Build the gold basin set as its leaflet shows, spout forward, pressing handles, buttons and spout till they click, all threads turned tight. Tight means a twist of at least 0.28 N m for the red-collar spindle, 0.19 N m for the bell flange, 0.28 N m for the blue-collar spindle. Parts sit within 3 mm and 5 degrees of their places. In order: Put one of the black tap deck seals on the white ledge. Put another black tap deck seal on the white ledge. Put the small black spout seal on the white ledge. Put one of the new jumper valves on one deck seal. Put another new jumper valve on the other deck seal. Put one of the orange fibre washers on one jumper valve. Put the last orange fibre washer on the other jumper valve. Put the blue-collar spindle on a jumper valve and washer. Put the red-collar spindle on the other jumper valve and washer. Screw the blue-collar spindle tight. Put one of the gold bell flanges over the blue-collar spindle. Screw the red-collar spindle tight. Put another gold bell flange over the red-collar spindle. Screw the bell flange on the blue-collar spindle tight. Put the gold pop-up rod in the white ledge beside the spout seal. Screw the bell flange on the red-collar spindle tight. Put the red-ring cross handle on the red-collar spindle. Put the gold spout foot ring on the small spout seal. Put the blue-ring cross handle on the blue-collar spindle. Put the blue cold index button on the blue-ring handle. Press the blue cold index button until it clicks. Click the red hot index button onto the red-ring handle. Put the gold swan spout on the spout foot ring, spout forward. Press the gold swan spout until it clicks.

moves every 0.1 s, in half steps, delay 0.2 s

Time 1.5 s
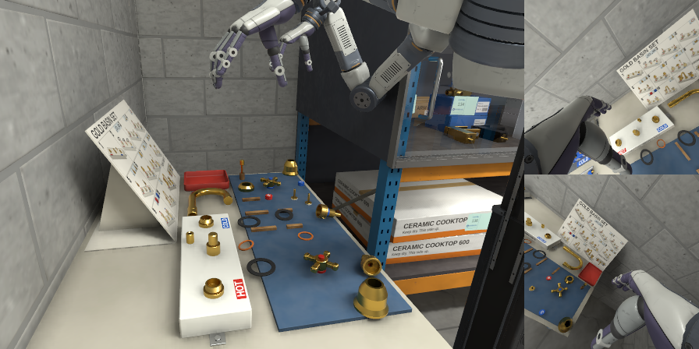C520 R523512529500600500402500479096t515488623i521606624m504606625r487607622l472604602e588532537 L494512405500600500598500521096t515512623i521394624m504394625r487393622l472396602e560488342

hold
B505500500
B516500500
B526500500
B528500500
B517500500
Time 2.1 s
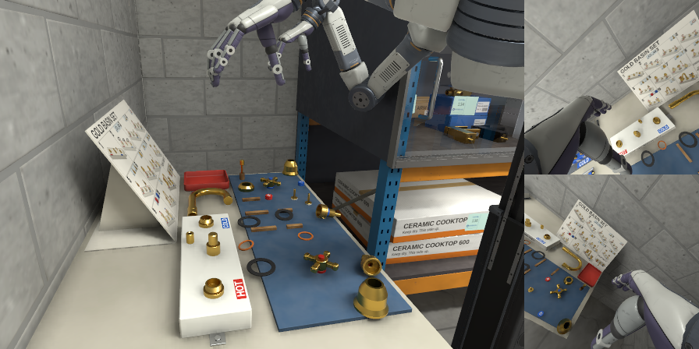C520 R520511528499600500402499479096t515488623i521606624m504606625r487607622l472604602e586532537 L492511404499600500598501521096t515512623i521394624m504394625r487393622l472396602e558488341

hold
hold
hold
hold
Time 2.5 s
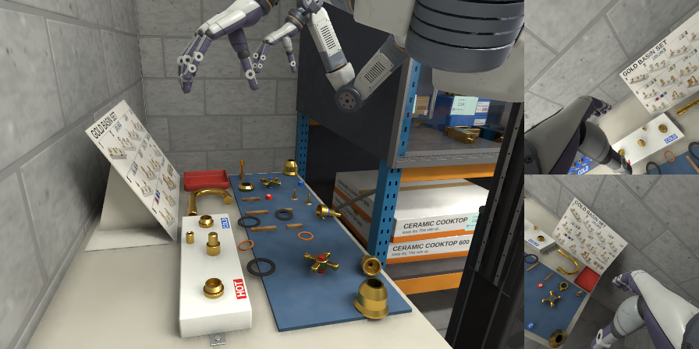C520 R510513526501600500402501479096t515488623i521606624m504606625r487607622l472604602e578532535 L481513402501600500598499521096t515512623i521394624m504394625r487393622l472396602e550488340

hold
hold
hold
hold
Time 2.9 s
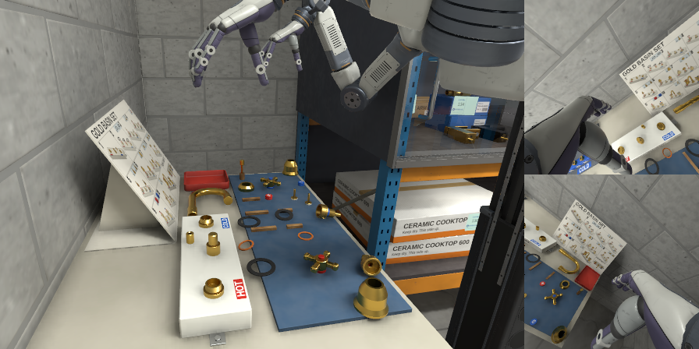C520 R513512527500600500402500479096t515488623i521606624m504606625r487607622l472604602e579532535 L484512403500600500598500521096t515512623i521394624m504394625r487393622l472396602e551488340

hold
hold
hold
Li499500500m500504500
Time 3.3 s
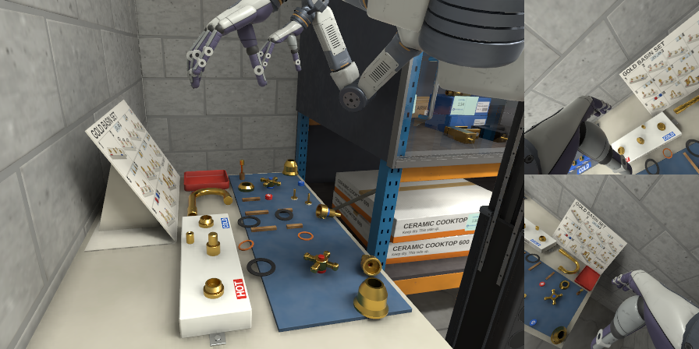C520 R514512527500600500402500479096t515488623i521606624m504606625r487607622l472604602e579532535 L485512403500600500598500521096t515512623i521394624m504394625r487393622l472396602e551488340

Li498500500m500524497r500516501l500505502
Li496500500m501551480r500543492l502529507
Li495500500m502555456r502562465l506558491
Lm502535456r503548448l507559463
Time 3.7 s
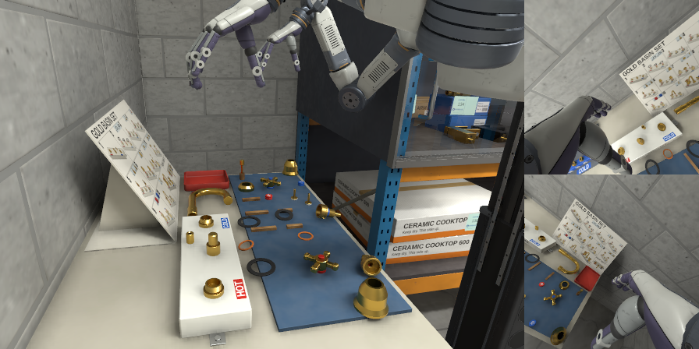C520 R513512527500600500402500479096t515488623i521606624m504606625r487607622l472604602e579532535 L484512403500600500598500521095t515512623i520394624m504409624r487403623l472399604e551488340

Lm501512473l505533455
Lm500503492l501507466
Lm500501495l500500489
Lr500500495l500500495
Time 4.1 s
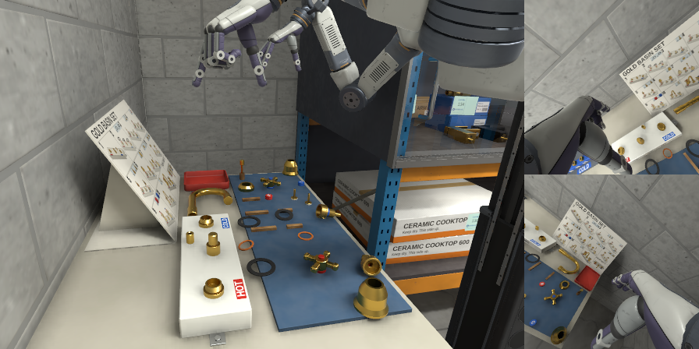C520 R513512527500600500402500479096t515488623i521606624m504606625r487607622l472604602e579532535 L484512403500600500598500521071t515512623i515396624m506456578r490460571l479461565e551488340

R500500497
R494502492500496500500
R485504484500490500500
R476508473499486501500
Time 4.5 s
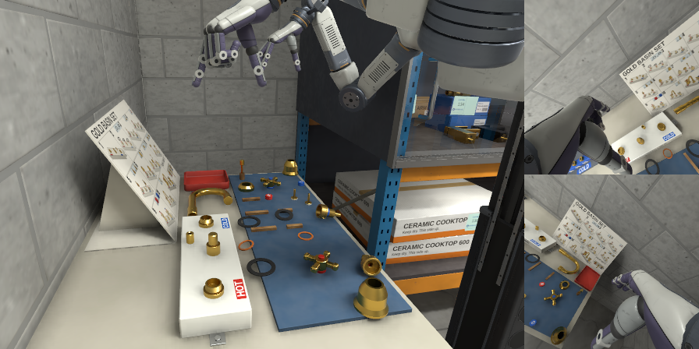C520 R513512526500600500402500479096t515488623i521606624m504606625r487607622l472604602e579532535 L484512403500600500598500521071t515512623i515396624m506456574r490460566l478461560e551488340

R468510461499482501500
R462512447499476501500
R457516437499470501500
R453518426497466503500e475496491
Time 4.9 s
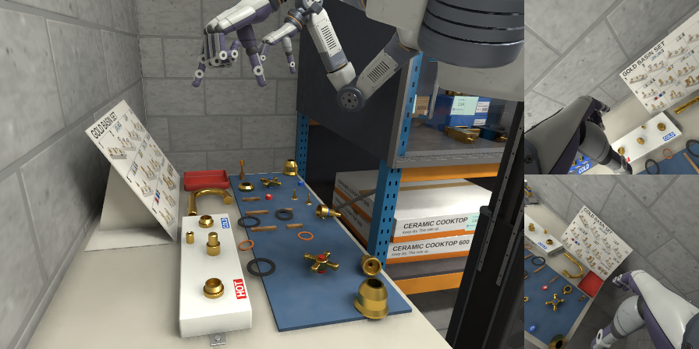C520 R508514520500600500405499469096t515488623i521606624m504606625r487607622l472604602e577532534 L484512403500600500598500521071t515512623i515396624m506456574r490460566l478461560e551488340

R450522415496462504500e475494491
R451524405496460504500e472492489
R452528395496460504500e468492485
R457534386496458504500e465492485
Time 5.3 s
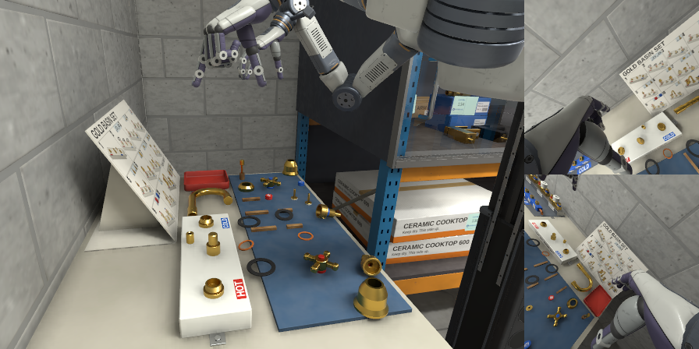C520 R498518503498600497417497444096t515488623i521606624m504606625r487607622l472604602e570530532 L484512403500600500598500521071t515512623i515396624m506456574r490460566l478461560e551488340

R461538379495456503500e464492484
R466542376495456503500e462488482
R475546375496456502500e464486481
R482552376496458502500e464486481
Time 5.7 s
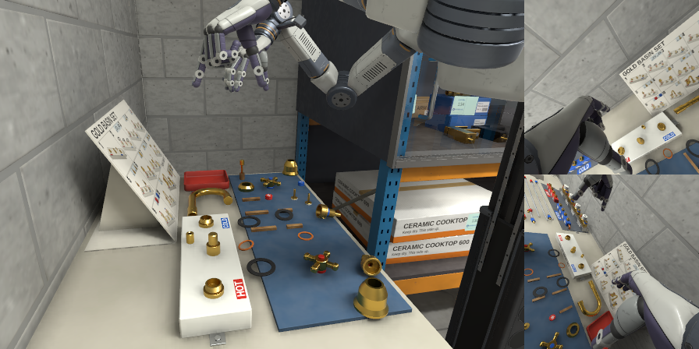C520 R490525480498600495436494423096t515488623i521606624m504606625r487607622l472604602e563528529 L484512403500600500598500521071t515512623i515396624m506456574r490460566l478461560e551488340

R491554382496462502500e465484482
R495558388496464502500e465484485
R501562397497466500500e467482486
R506566406497468500500e468480485
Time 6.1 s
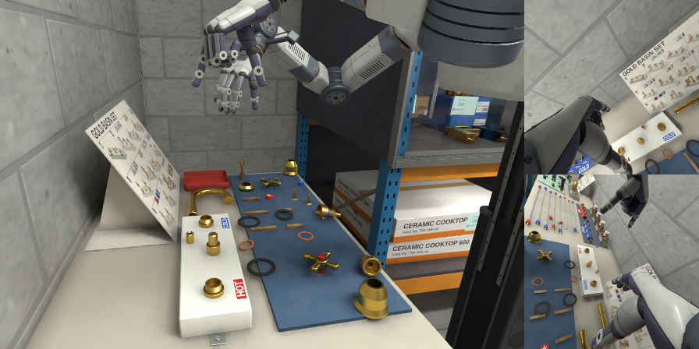C520 R488536456499600493459493409096t515488623i521606624m504606625r487607622l472604602e555525525 L484512403500600500598500521071t515512623i515396624m506456574r490460566l478461560e551488340

R510568420500472500500e471478487
R512568433501476501500e474480487
R511570443503480500500e475480489
R512566454503482500500e477480490
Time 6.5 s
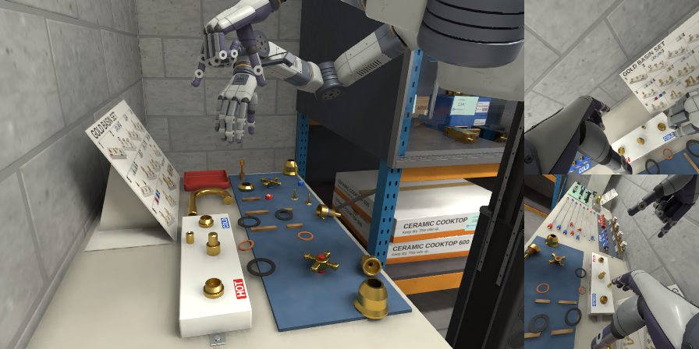C520 R489547441501600493476493403096t515488623i521606624m504606625r487607622l472604602e550522522 L484512403500600500598500521071t515512623i515396624m506456574r490460566l478461560e551488340

R509564465504484501500e478480491
R509558475504488501500e481482494
R508554483504490501500e484484494
R507548490504492501500e487484496
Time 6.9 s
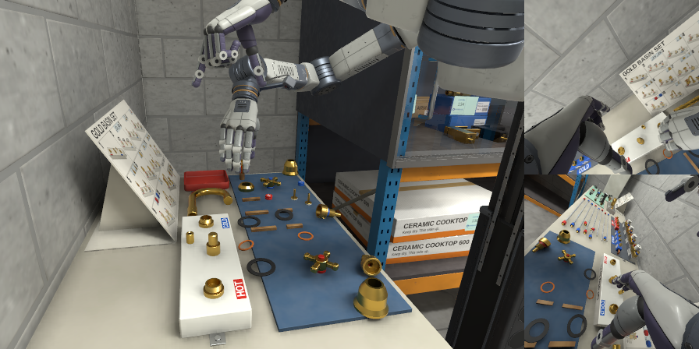C520 R492562432501600496489496401096t515488623i521606624m504606625r487607622l472604602e544517519 L484512403500600500598500521071t515512623i515396624m506456574r490460566l478461560e551488340

R505540494503494503500e490488496
R504532498503494503500e491490498
R503524500e494494497
R500514500501498501500e496494499
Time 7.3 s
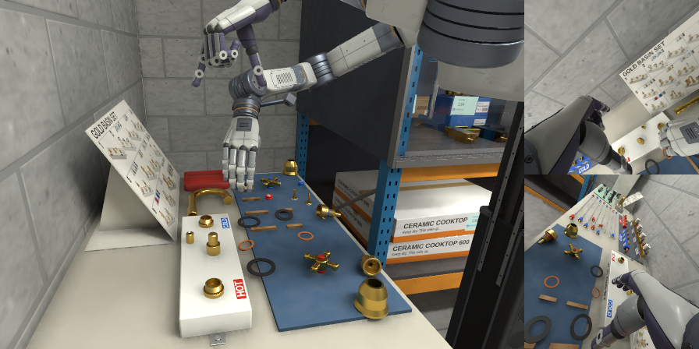C520 R493569431500600499493499400096t515488623i521606624m504606625r487607622l472604602e542515519 L484512403500600500598500521071t515512623i515396624m506456574r490460566l478461560e551488340

R500508500
hold
hold
hold
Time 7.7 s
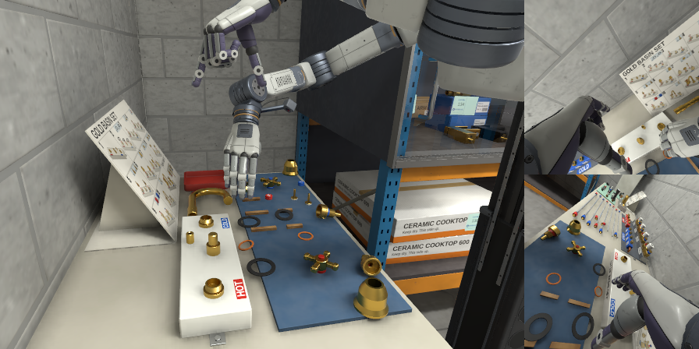C520 R493572431500600500495500400096t515488623i521606624m504606625r487607622l472604602e542514518 L484512403500600500598500521071t515512623i515396624m506456574r490460566l478461560e551488340

hold
Ri499500500m500493500r500499500
Ri497500500m500467494r500480501l501492504
Ri495500500m501444473r501448487l503463506
Ri495500500m502449457r502437457l507439486
Rm501472460r502458447l506446460
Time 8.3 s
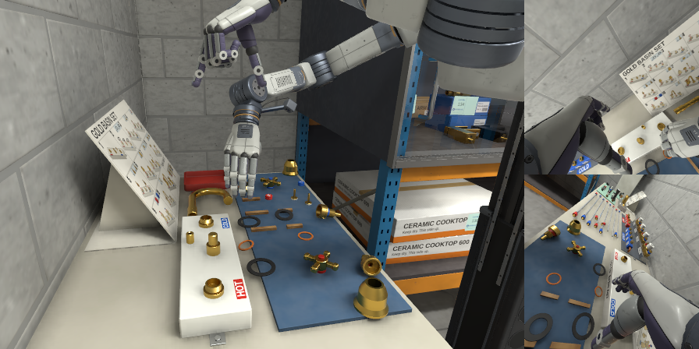C520 R493572431500600500495500400086t515488623i518605624m505572618r488583622l473592608e542514518 L484512403500600500598500521071t515512623i515396624m506456574r490460566l478461560e551488340

Rm501492478r502485460l505473455
Rm501498492r501499487l501496473
Rm500499495r500500498l500500491
Rr500500498
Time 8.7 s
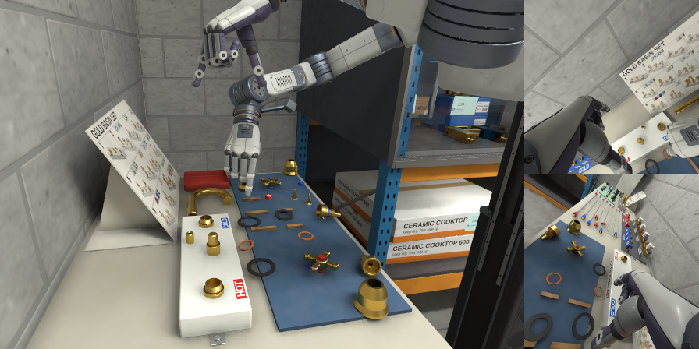C520 R493572431500600500495500400072t515488623i515605624m506544579r490540569l479538567e542514518 L484512403500600500598500521071t515512623i515396624m506456574r490460566l478461560e551488340

Rm500500497r500500498l500500498
Rr500500498
Rr500500498l500500498
Rl500500498
R499500501t500510501i500484501 L501506499500506500500t500490501i500511501
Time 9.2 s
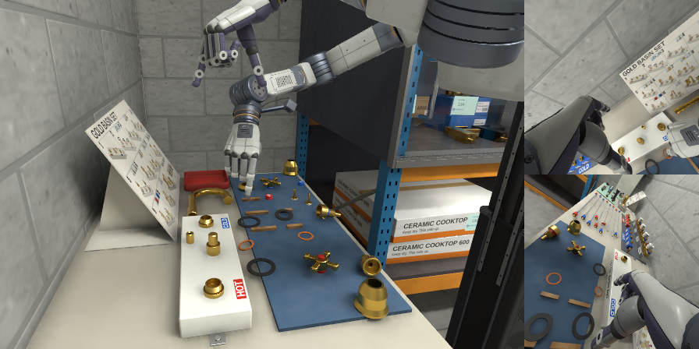C520 R493572431500600500495500400072t515488623i515605624m506544574r490540567l479539561e542514518 L484512403500600500598500521071t515512623i515396624m506456574r490460566l478461560e551488340

R497500506t500512501i500483498 L504520498500516500500t500488501i500512501
R495498509t500513501i500485496 L508538497500526500500t500487501i500512499
R495498512t500510497i501486483 L511552497500532500500t500490497i500510490
R494498513t500511490i501489485 L512560495500534500500t500489490i500513483
R494500516t501513483i501490489 L512564495500534500500t501487483i501511484
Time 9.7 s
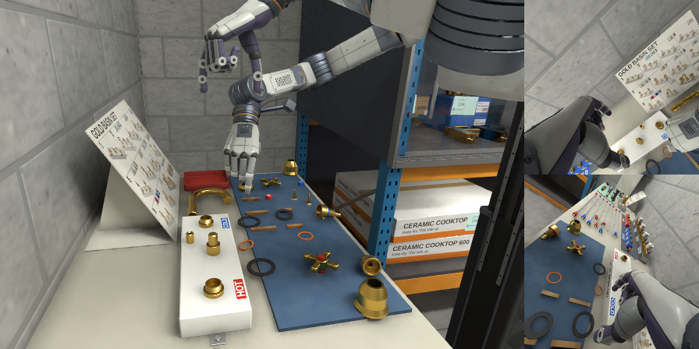C520 R492572432500600500495500400050t515501624i515587621m506544574r490540566l478539560e542514519 L485517402500600500600500509051t515499624i515410625m506456574r490460566l478461560e554492335

R492498517t501509485i501491497 L512566495500536500500i501510491
R492498517t501511491i502488500 L514566496500538500500t501489491i502510498
R491496519t501511497i501495500 L514566496500540500500t500489497i501512500
R491498519t501512499i501495500 L515566495501540499500t501490499i501505500e527522470
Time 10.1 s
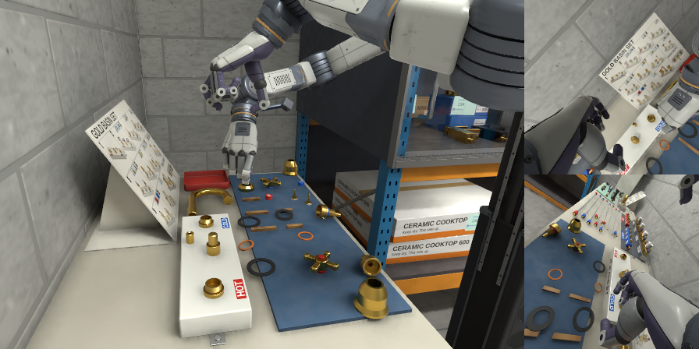C520 R491572435500600500495500400028t517515608i517572608m506544574r490540566l478539560e542513521 L488529402500600499599500484029t517485608i516426608m506456574r490460566l478461560e559499330

R490498520t501509500 L514566494501540499500t501491500i501505500
R488498522t500501499i501492497m500500499r500500499l500500499 L512566495501542501500t500501499i501503498
R490498523t500497500i500499500m500501500r500501500l501500500 L512566495501542501500t500492496i502514494m500500498r500499498l501499498
R490498523t500501500m500500501 L512566495500542500500t500500499i500501500m500499500r500499500l501500500
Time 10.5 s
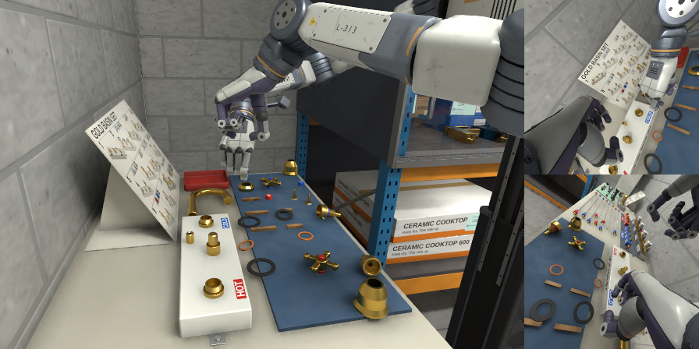C520 R489571439500600500495500400011t518528607i518565608m506544574r490540566l478539560e543512522 L491542401500600499591499458012t517473607i518434608m506457574r490460566l478461560e564504325

R491498522m500500501r500500501 L512566495500542500500t500499501m500500501
R490496520t500504498i500496498m500499500r500499500 L514566496500544500500t501500502i499494503r500500501
R490498520501500499500t501515493i502485492m500500497r500500497l500500498 L514566494500544500500t500499501
R491498519t500501500i500501500m500500499r499500500l500501500 L514566494500542500500
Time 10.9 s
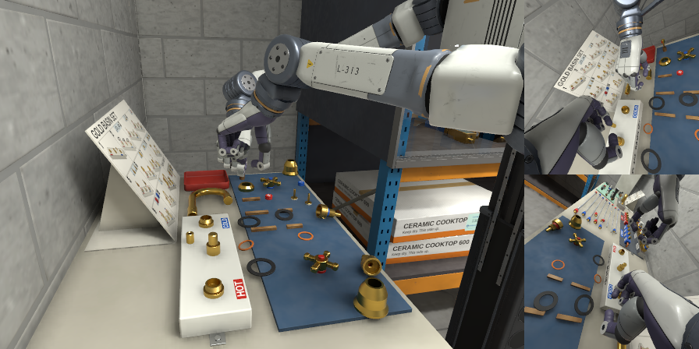C520 R487571443500600500495500400010t518529607i518564608m506544575r490540566l479539560e544512524 L493555400500600500575500434010t517472606i518437607m506456574r490459566l479461559e567508323

R492498517m500500501r500500501 L512566495500542500500
R494498516l500500501 L514568496500542500500
R492498515m500500501 L514564496500542500500
R494498513t500498501 L514566496500540500500
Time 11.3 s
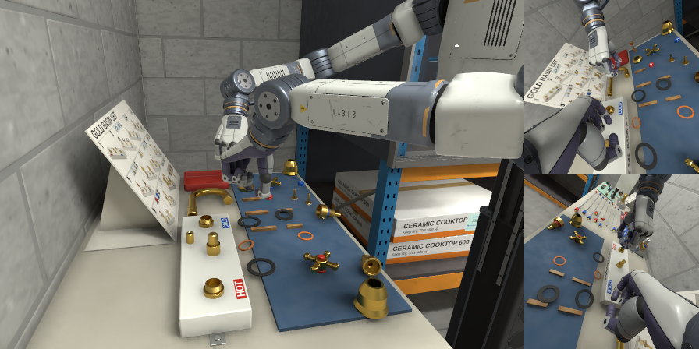C520 R486570446500600500495500400004t518533605i518561606m506543573r490540566l479539559e544511524 L496567399500600500556500417009t517470607i518436607m506457575r490460566l479461560e568511324

R495498512 L512564495500540500500
R498500509 L514568496500538500500
R497500506 L512564495501538501500
L514562496501536501500
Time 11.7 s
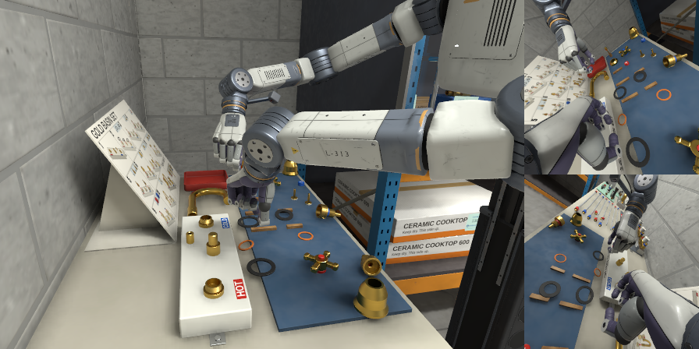C520 R484570449500600500495500400009t518530607i518564607m506543574r490540566l479539560e544511525 L498580398500600500531500405009t517470607i518436607m506457575r490460566l479461560e568517329

L511552497500534500500
L508544497499532501500
R500500500 L504530498499526501500
L504516498
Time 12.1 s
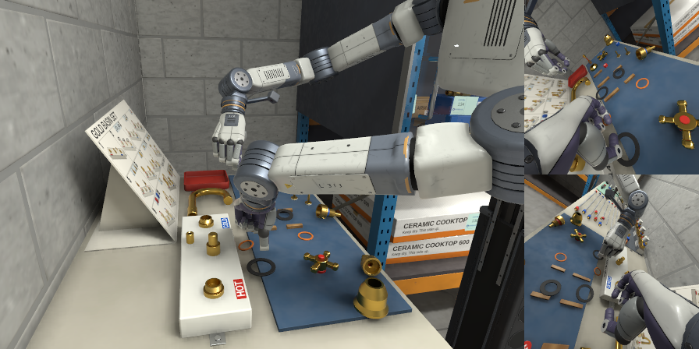C520 R484570450500600500495500400010t518530607i518564607m506543574r490540566l479539560e544511525 L501592397500600500507500400009t517470607i518436607m506457575r490460566l479461560e568522336

L503504500500504500500
L501500499
hold
R501502499
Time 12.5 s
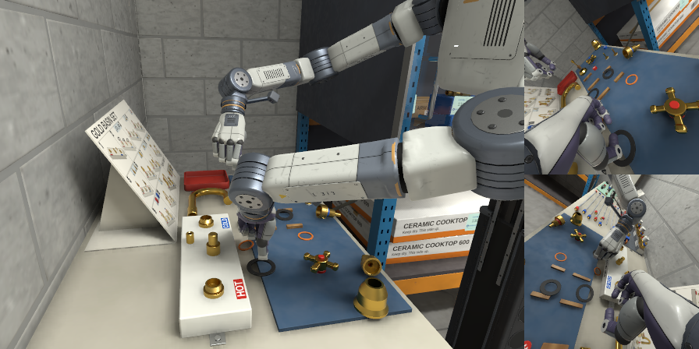C520 R484570450500600500495500400010t518530607i518564607m506543574r490540566l479539560e544511525 L502596397500600500495500400009t517470607i518436607m506457575r490460566l479461560e566522340

R506520487 L499502499
R513540471 L497506497
R520562454 L498516496e496498507
R524574443 L500524497e495502512
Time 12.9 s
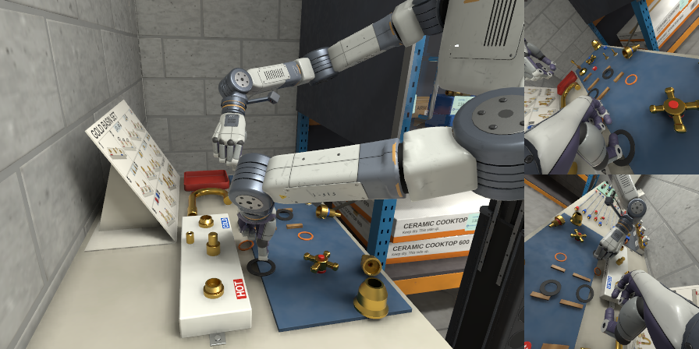C520 R484571449500600500495500400010t518530607i518564607m506543574r490540566l479539560e544511525 L502596397500600500495500400009t517470607i518436607m506457575r490460566l479461560e566522340

R526584438 L500524500
R525580439e499536456 L499518501
R524570449 L499512501
R519554461 L500510500
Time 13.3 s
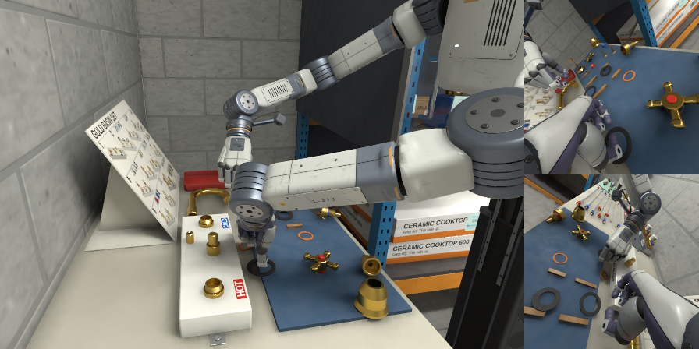C520 R489585439501600500495500400010t518530607i518564607m506543574r490540566l479539560e544518518 L501600397500600500495500400009t517470607i518436607m506457575r490460566l479461560e566523342

R511532475
R504512490
hold
hold
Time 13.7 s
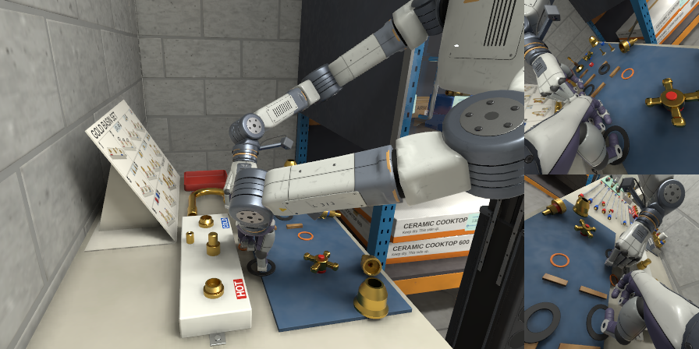C520 R493596431501600500495500400010t518530607i518564607m506543574r490540566l479539560e544523511 L501602397500600500495500400009t517470607i518436607m506457575r490460566l479461560e566524344

hold
L500502500
L500506500
hold
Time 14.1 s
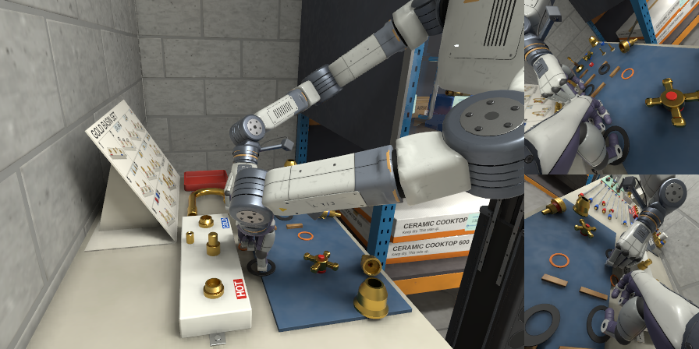C520 R493596431500600500495500400010t518530607i518564607m506543574r490540566l479539560e544523511 L501602397500600500495500400009t517470607i518436607m506457575r490460566l479461560e566524344

hold
hold
Lt500495500i500504501
hold
Li500504501
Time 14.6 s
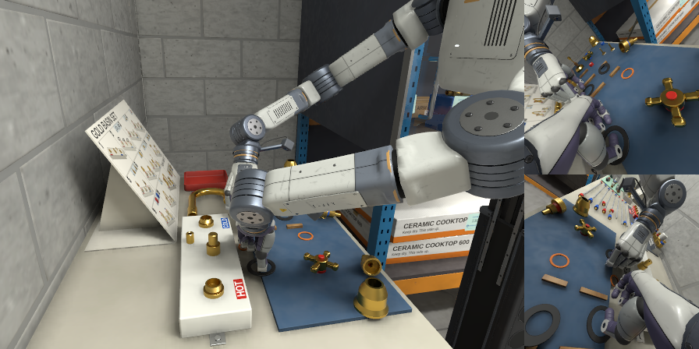C520 R493596431500600500495500400010t518530607i518564607m506543574r490540566l479539560e544523511 L501602397500600500495500400009t517470606i518436607m506457575r490460566l479461560e566524344

Li500505500
Lt500499500i501505500
Lt500499500i501505500
Lt500498500i501505500
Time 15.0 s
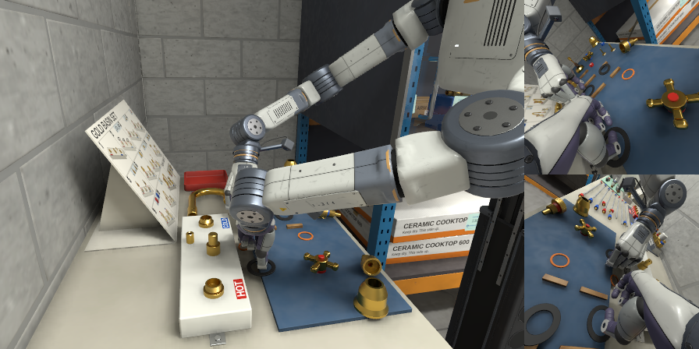C520 R493596431500600500495500400010t518530607i518564607m506543574r490540566l479539560e544523511 L501602397500600500495500400002t517465606i518440608m506457575r490460566l479461560e566524344

Lt500497500i500505500
Lt500497500i500505500
Lt500502500i500501500
Lt500500499i500502499m500500498r500500499l500500499
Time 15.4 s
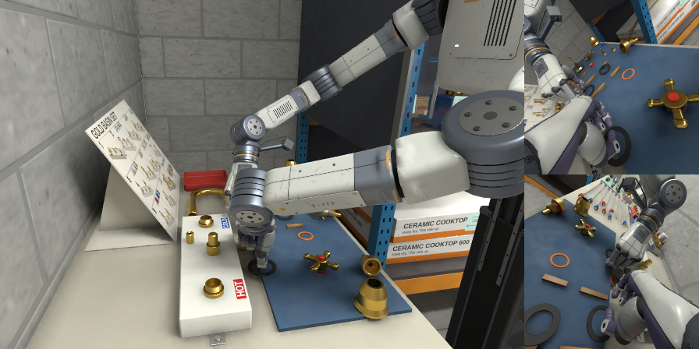C520 R493596431500600500495500400010t518530607i518564607m506543574r490540566l479539560e544523511 L501602397500600501495501400000t517464607i519444608m506457575r490460566l479461560e566524344

Lm500500497r500500497l500500498
Lt500498499i500503499m500500497
L501504496m500500497r500500497l500499498
Ll500499498
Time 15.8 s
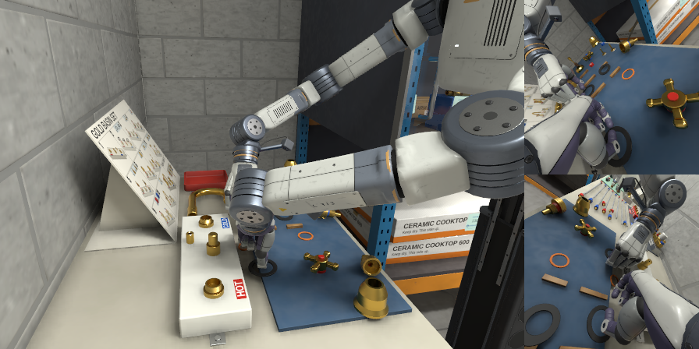C520 R493596431500600500495500400010t518530607i518564607m506543574r490540566l479539560e544523511 L501602397500600501495500400000t517464606i519445608m506457572r490460564l479461558e566524344

Lm500500498
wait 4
R497504506 L500496497
R498508511 L501486496
R498518511 L498470496504496501500
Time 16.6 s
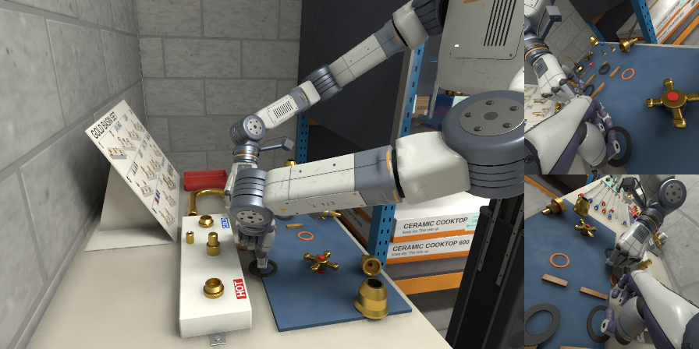C520 R493596431500600500495500400010t518530607i518564607m506543574r490540566l479539560e544523511 L501602397500600500495500400000t517464606i519445608m506457569r490460562l479460556e566524344

R499524504 L497460492511490502500
R500526500 L491448484520484505500
R501520499t500505500i500496501 L483444468526482504500
R501514499 L472444453530478505500
